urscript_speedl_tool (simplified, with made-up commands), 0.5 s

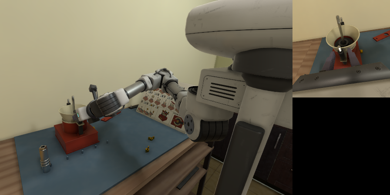R -266 290 585, -68 50 54, 62 -1 79, 39. Base. Camera 1362, 2 30 95, 100 -7 0

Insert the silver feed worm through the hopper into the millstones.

speedl(in_tool([0.036, -0.073, -0.074, -0.09, -0.37, 0.09]), a=5)
rq_move(164)
set_base([0.000, 0.000, 0.000])
